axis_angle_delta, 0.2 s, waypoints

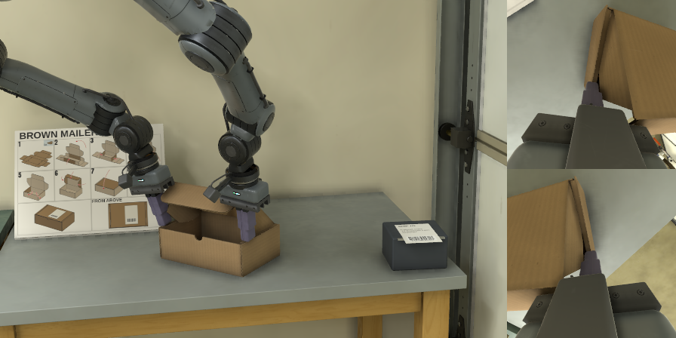R 503 -243 913, 17 8 -98, 6 -100 -7, 0. L 487 -12 909, 19 -19 -96, 5 -98 20, 0. Base. Camera -722 -1225 1471, 76 60 -26, 61 -79 -3

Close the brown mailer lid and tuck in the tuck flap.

right position: 0.0 -0.2 0.1; rotation: -0.09 0.83 -0.55 0.3; gripper: 0.0
left position: -0.4 0.2 -0.8; rotation: 0.87 0.41 0.26 0.5
base: 0.0 0.0 0.0
